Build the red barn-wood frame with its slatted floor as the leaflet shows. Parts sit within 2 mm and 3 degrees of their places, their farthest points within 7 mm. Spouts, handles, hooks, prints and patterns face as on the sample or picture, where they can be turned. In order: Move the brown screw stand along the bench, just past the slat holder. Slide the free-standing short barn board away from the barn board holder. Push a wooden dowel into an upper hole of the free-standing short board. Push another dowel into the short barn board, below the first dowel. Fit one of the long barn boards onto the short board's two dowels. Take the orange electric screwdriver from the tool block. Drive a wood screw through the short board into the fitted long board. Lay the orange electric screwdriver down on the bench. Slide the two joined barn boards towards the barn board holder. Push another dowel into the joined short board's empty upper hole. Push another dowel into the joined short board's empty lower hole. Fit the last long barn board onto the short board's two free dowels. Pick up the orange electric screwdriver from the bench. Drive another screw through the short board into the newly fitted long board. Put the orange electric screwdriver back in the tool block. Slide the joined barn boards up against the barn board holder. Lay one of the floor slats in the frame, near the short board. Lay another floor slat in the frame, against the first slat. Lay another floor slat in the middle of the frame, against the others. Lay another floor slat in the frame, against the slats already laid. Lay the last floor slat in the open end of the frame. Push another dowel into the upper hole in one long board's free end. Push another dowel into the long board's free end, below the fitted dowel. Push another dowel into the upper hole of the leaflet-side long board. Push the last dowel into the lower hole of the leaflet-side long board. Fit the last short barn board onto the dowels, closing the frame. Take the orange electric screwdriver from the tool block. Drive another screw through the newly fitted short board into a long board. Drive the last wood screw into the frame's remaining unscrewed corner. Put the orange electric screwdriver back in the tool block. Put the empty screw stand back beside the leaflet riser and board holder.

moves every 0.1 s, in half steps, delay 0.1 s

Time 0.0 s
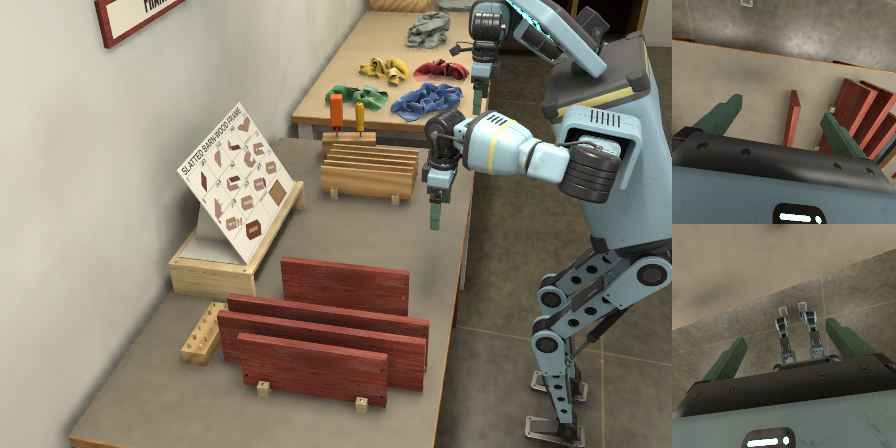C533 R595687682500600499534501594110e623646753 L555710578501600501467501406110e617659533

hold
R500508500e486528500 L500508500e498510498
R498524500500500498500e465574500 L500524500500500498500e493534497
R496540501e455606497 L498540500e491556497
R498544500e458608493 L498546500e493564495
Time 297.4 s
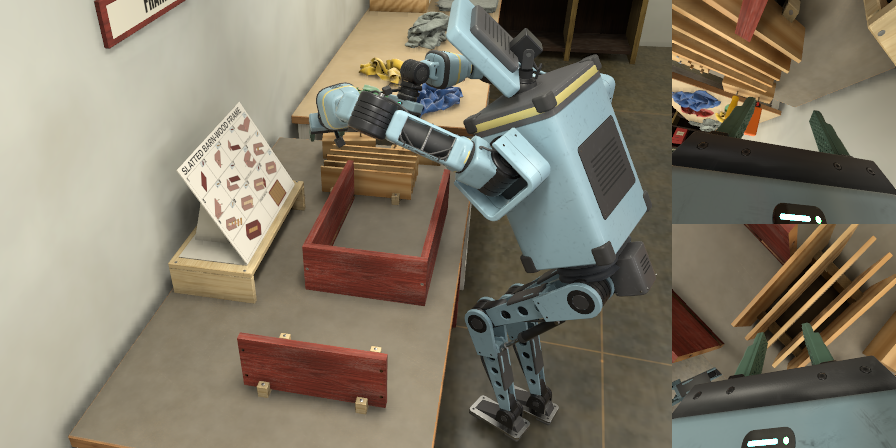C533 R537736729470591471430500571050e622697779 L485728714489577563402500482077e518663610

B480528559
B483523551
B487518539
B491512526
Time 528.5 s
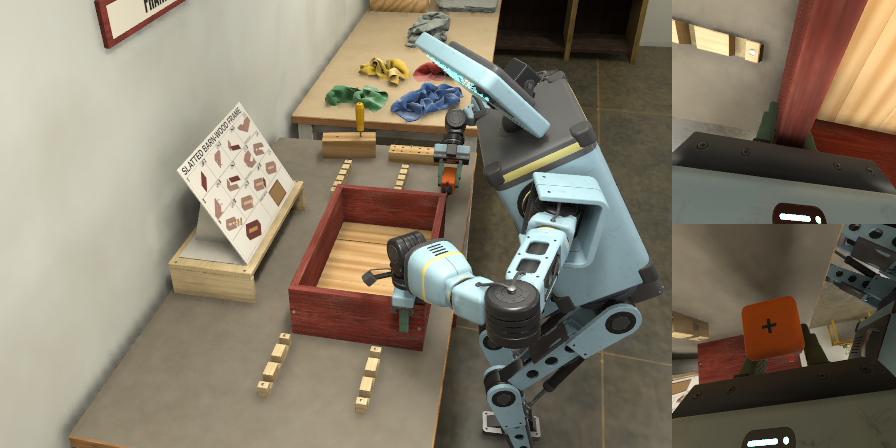C533 R580764705482564425597500477042e663705753 L533765545500600500524500597019e574699479

hold
hold
hold
R500498498
R499498496
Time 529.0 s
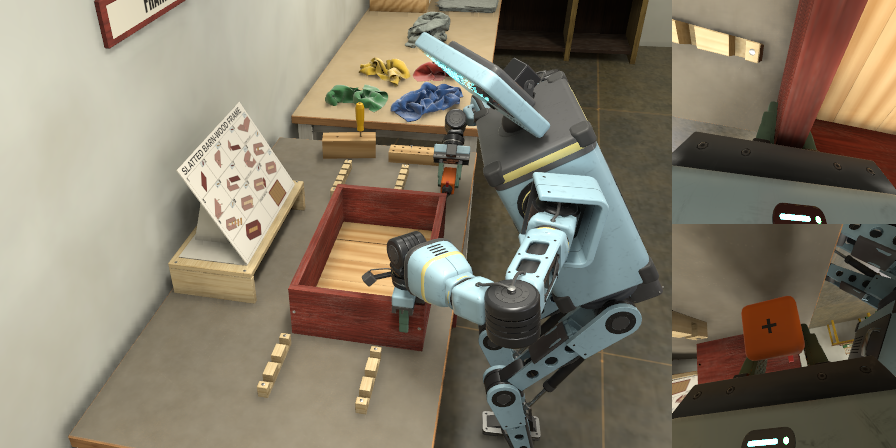C533 R579764705482564425597500477042e662705753 L533765545500600500524500597019e574699479

R498498490
R498498486
R496498487
R496498487
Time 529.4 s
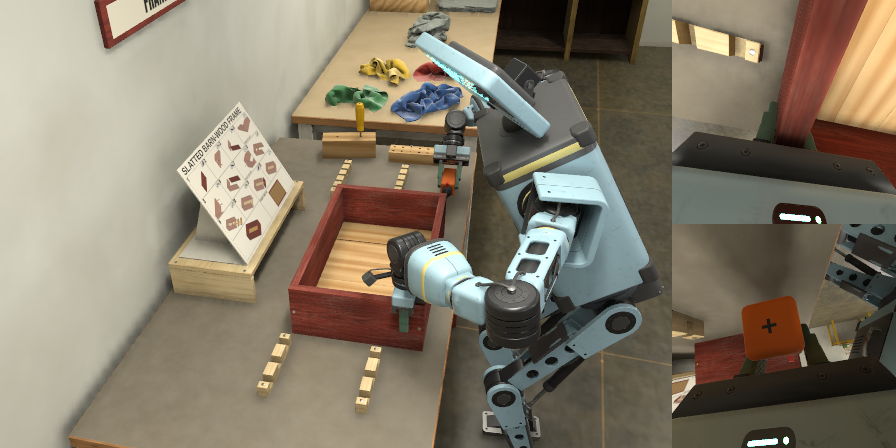C533 R579764703482564425597500477042e662705754 L533765545500600500524500597019e574699479

R498498486 L503500504
R498498486 L503500508
R497498480 L504500510
R496498476 L504500512
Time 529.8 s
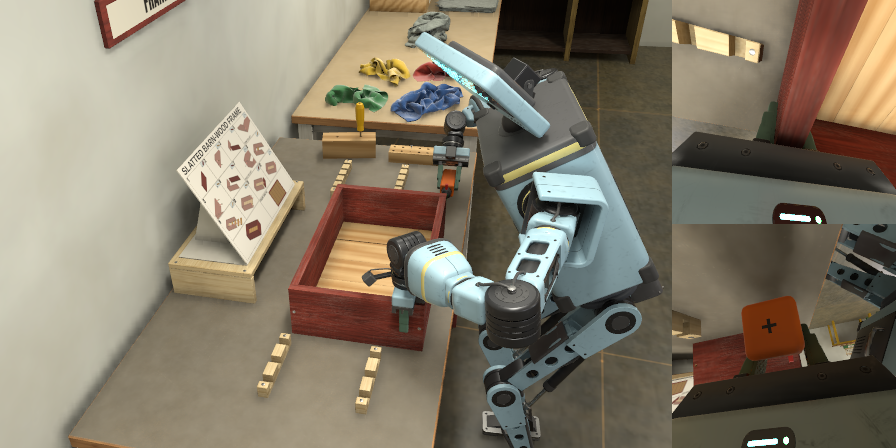C533 R578764701482565426597500476042e661704754 L533765545500600500524500597019e574699479

R496496472 L504500513
hold
R497498470
hold
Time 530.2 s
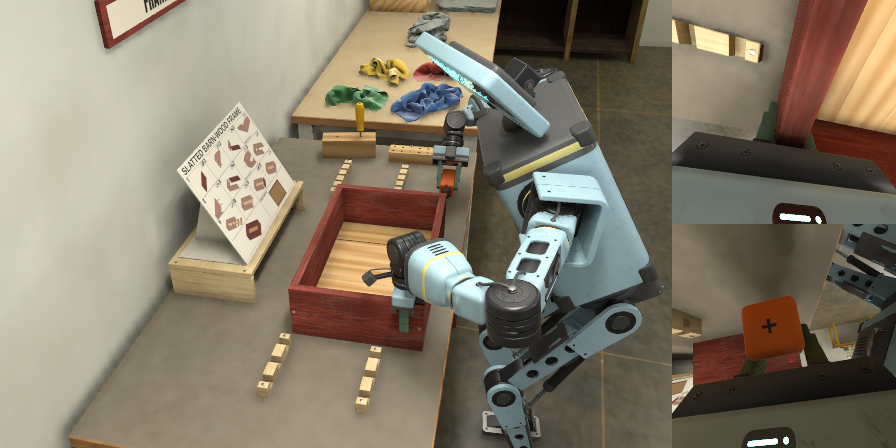C533 R578764701482566427597501477042e660704754 L533765545500600500524500597019e574700479

hold
R495500470
hold
R495500470
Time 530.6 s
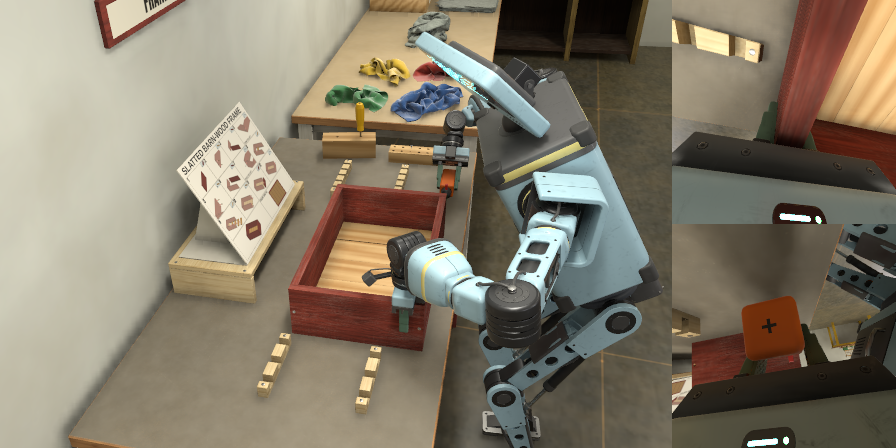C533 R578764701482565426597501477042e660704754 L533765545500600500524500597019e574700479

hold
R497498470
hold
R495500470
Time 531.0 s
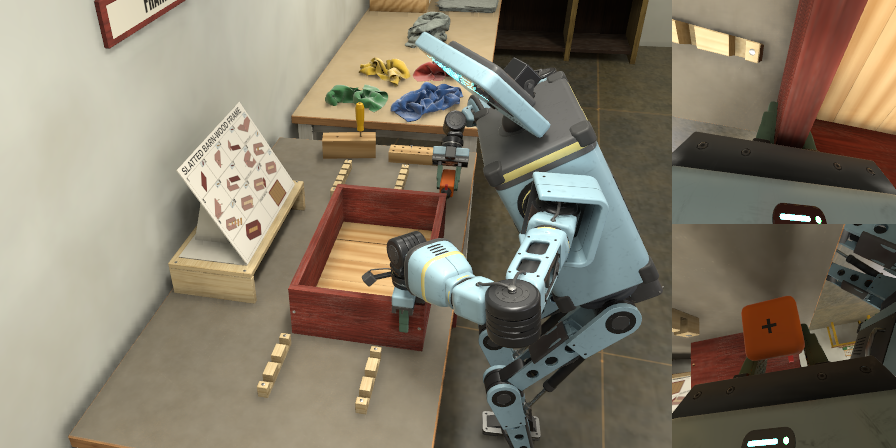C533 R578764700482565426597501477042e660704754 L533765545500600500524500597019e574700479

R495500470
hold
hold
R495500470
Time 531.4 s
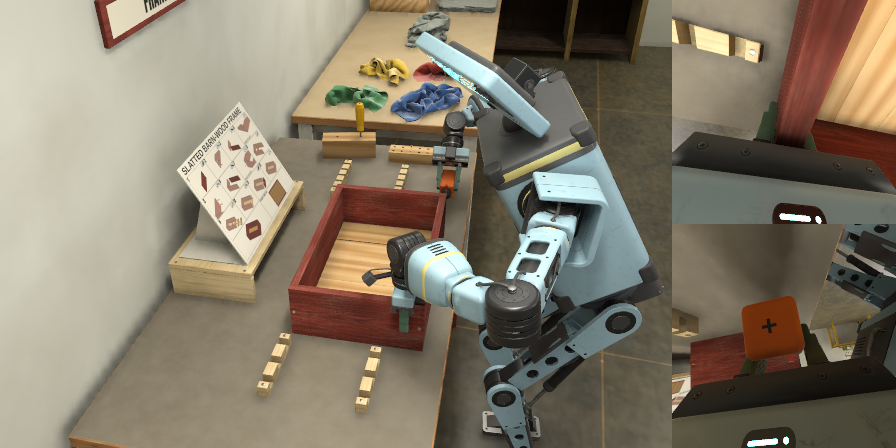C533 R578764700482565426597501477042e660704755 L533765545500600500524500597019e574700479

hold
hold
R497500470
hold
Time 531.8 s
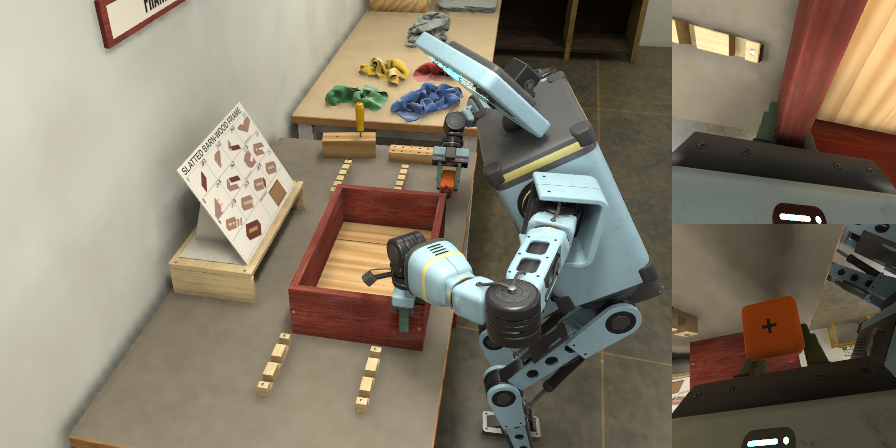C533 R578764700482565426597501478042e659704755 L533765545500600500524500597019e574700479

R497498470
R495498470
R495500470
hold
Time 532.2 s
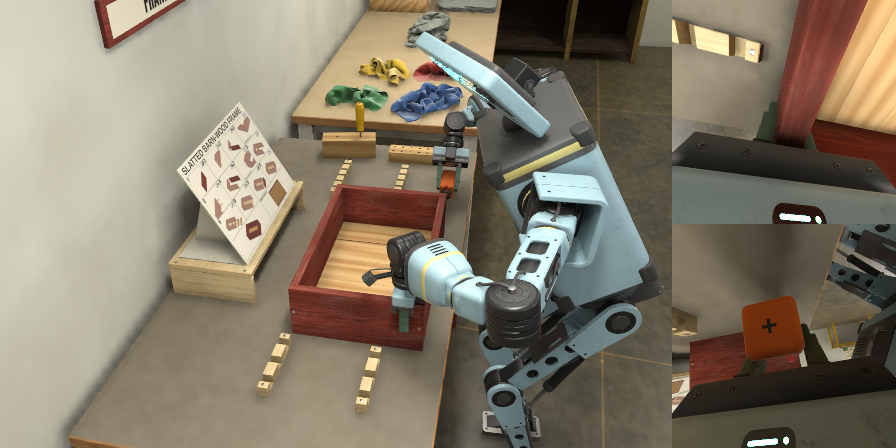C533 R578764699482566427597501477042e659704755 L533765545500600500524500597019e574700479

R497500470
hold
R497500470e489506506
R495500470e489504506
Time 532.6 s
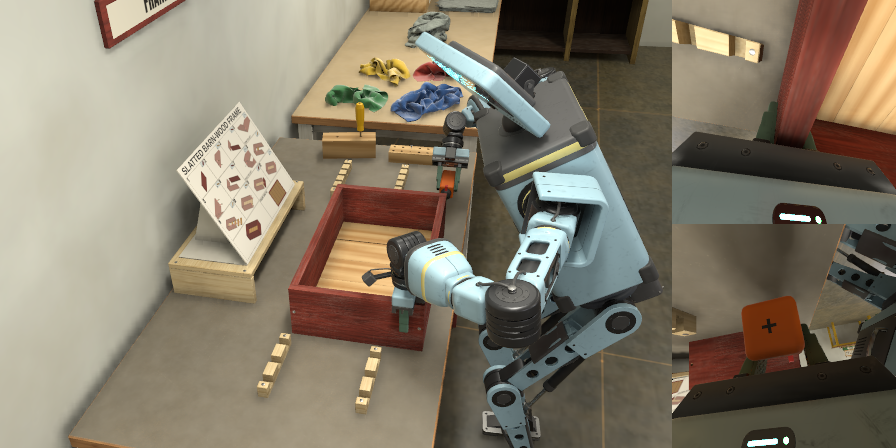C533 R578764699482565426597501477042e659704755 L533765545500600500524500597019e574700479

Re487502508
R495498470
hold
R497500470
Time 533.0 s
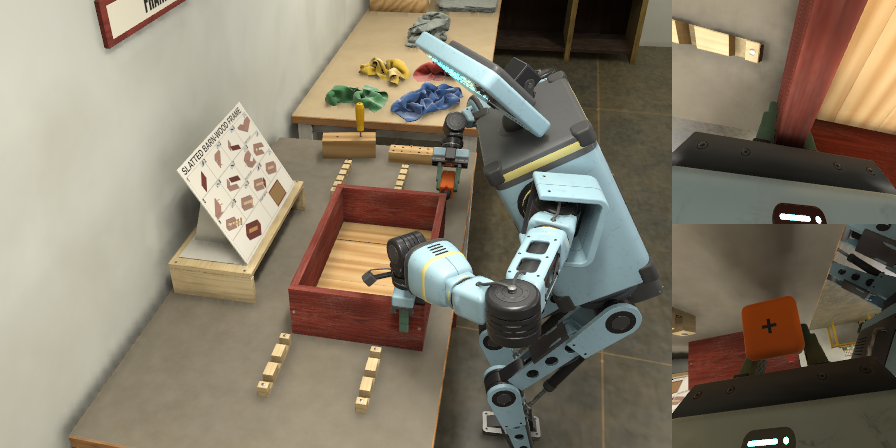C533 R577764698482565426597501478042e659704755 L533765545500600500524500597019e574699479

R497500470
hold
hold
hold
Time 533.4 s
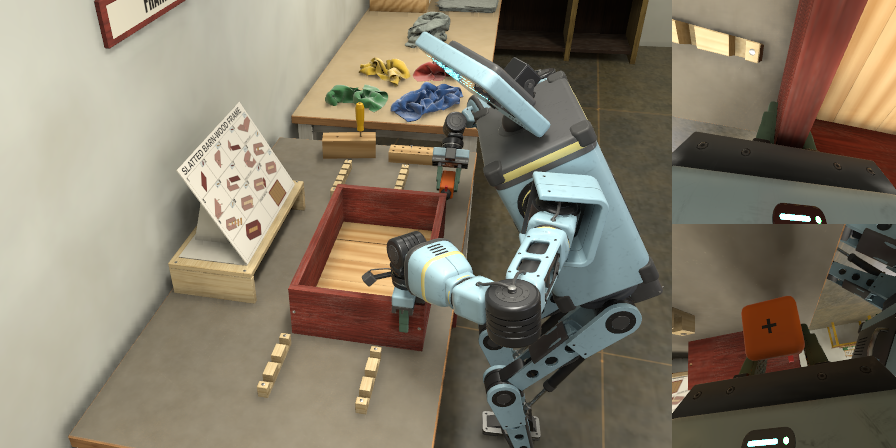C533 R577764698482565426597502477042e659704755 L533765545500600500524500597019e574699479

hold
hold
hold
hold
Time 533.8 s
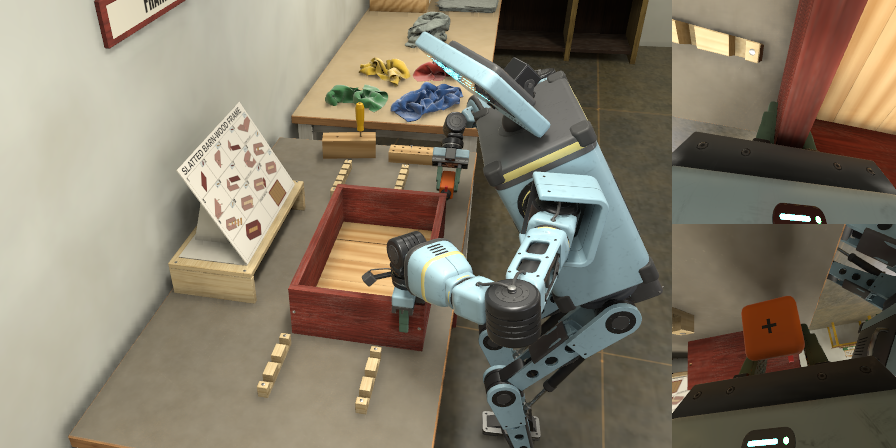C533 R577764698482565427597502477042e659704755 L533765545500600500524500597019e574699479

hold
R496500472
R495498470
R495498468
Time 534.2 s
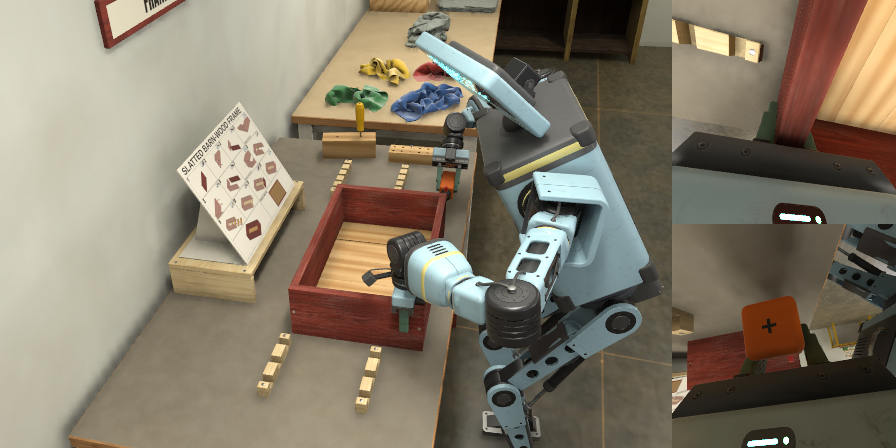C533 R577764698482565426597502477042e659704755 L533765545500600500524500597019e574699479

R497500466
hold
hold
hold
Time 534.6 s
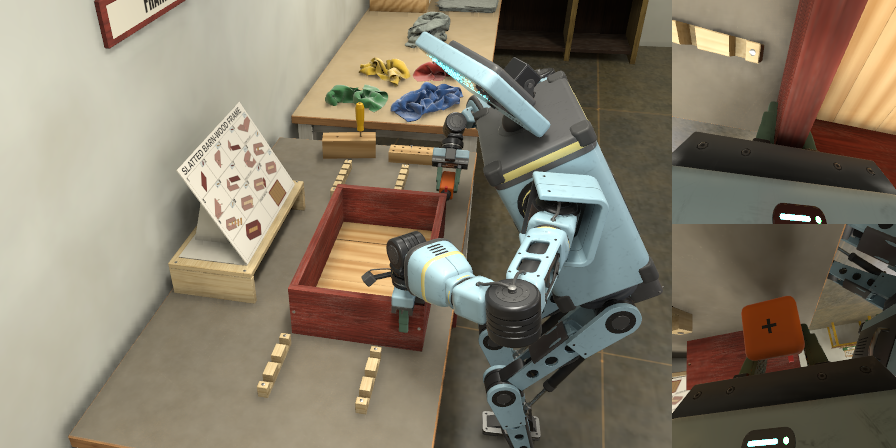C533 R577764697482565427597502477042e659704755 L533765545500600500524500597019e574699479

hold
R495498468
hold
hold
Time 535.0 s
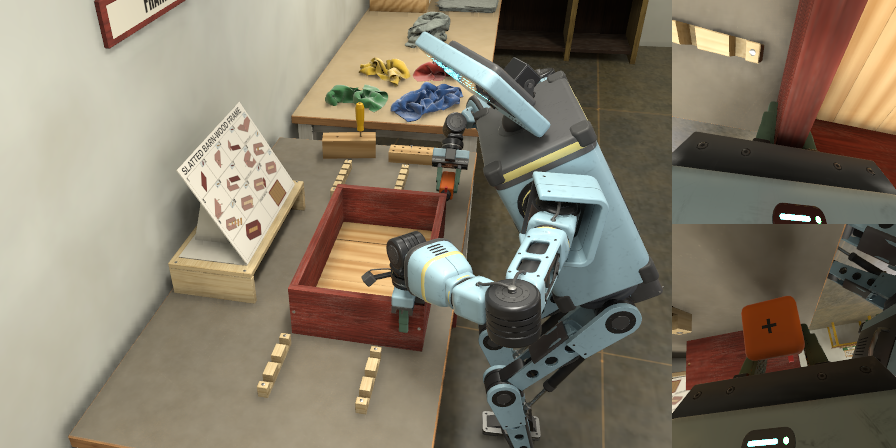C533 R577764697482565427597502478042e658704755 L533765545500600500524500597019e574699479

hold
R497500470
hold
hold
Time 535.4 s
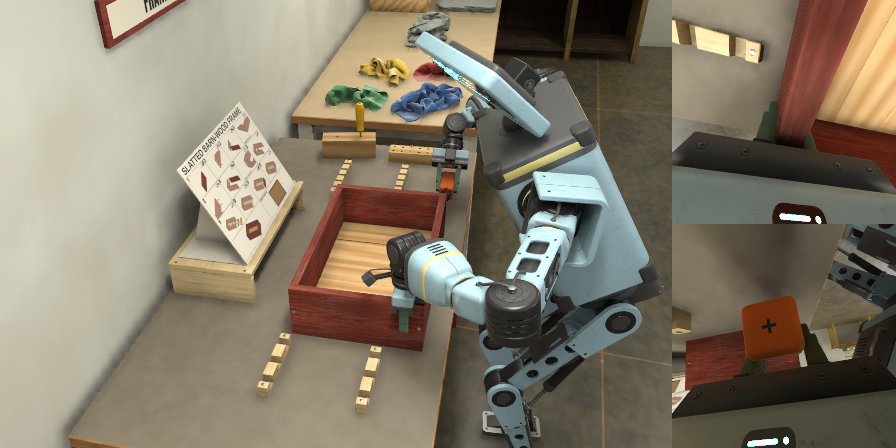C533 R577764696482566427597502478042e658704755 L533765545500600500524500597019e574699479

hold
hold
hold
R497500472
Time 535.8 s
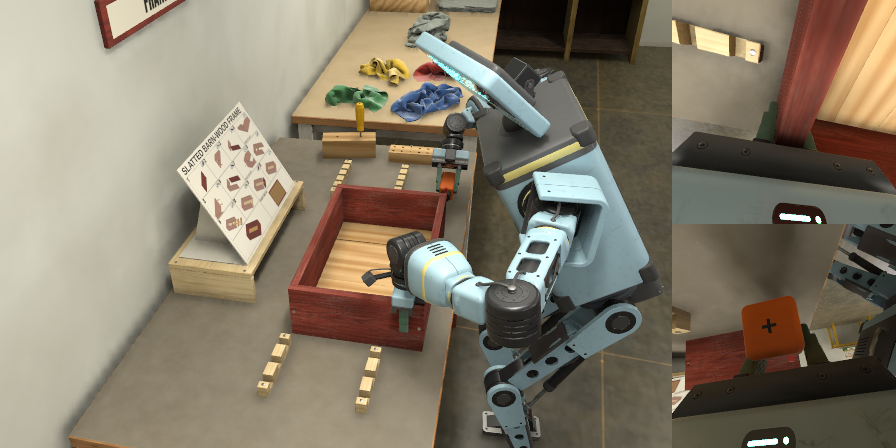C533 R577764696482565427597502477042e658704755 L533765545500600500524500597019e574699479

hold
R497498472
hold
hold
